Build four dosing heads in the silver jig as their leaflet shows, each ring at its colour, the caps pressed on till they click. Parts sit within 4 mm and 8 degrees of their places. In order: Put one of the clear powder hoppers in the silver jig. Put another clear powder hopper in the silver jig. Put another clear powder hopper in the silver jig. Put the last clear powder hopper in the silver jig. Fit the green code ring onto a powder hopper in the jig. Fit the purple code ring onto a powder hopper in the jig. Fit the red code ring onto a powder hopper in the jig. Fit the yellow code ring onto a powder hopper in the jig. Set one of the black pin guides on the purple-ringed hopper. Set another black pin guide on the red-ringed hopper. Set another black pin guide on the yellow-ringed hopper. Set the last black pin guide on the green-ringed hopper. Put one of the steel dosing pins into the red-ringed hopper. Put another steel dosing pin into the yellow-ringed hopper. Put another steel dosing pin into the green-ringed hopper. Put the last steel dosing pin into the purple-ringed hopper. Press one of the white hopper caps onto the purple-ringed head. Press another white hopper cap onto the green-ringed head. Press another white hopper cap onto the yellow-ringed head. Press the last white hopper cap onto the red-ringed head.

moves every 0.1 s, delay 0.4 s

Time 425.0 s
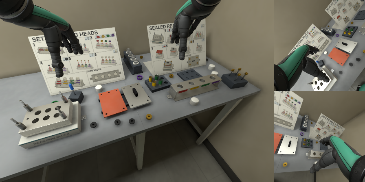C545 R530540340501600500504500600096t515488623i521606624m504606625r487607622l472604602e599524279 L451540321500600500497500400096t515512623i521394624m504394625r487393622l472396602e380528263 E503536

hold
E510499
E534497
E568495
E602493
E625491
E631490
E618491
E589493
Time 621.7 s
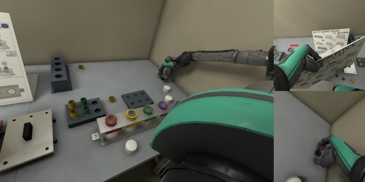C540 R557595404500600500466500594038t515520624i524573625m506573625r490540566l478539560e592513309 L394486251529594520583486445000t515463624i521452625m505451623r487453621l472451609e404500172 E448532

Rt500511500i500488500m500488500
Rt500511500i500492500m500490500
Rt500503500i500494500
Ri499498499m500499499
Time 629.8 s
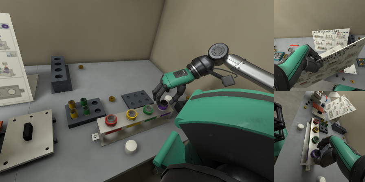C540 R538574328500600499400500492037t515521624i523572625m507573626r490540565l479539559e610531267 L394486251529594520583486445000t515463624i521452625m505451623r488452621l472451609e404501172 E448532

R487470497500506500500e500519514
R475467494500509500500e499511520
R467469492500510500500
R466475492500511500500
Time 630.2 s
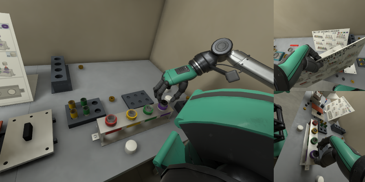C540 R538569328500600500400500493037t515521624i523572625m507573626r490540566l478539560e610531267 L394486251529594520583486445000t515463624i521452625m505451623r488452621l472451609e404501172 E448532

R472483493500510500500
R479490495500508501500
R488494497500506501500
R495497499
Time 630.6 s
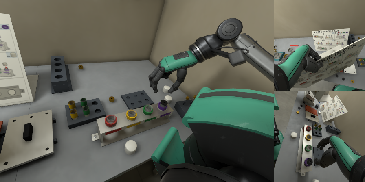C540 R529557326500600500400500503038t515520624i523573625m507574625r490540566l478539560e610535274 L394486251529594520583486445000t515463624i521452625m505451623r488452621l472451609e404501171 E448532

R499499500
hold
hold
hold
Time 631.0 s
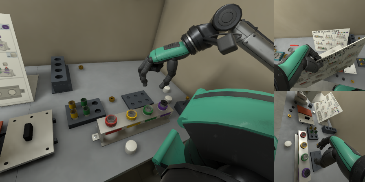C540 R520552324500600500401500515038t515520624i523573625m507574625r490540566l478539560e609531279 L393486251529594520583486445000t515463624i521452625m505451623r488452621l472451609e404501171 E448532

hold
hold
R501499500
hold
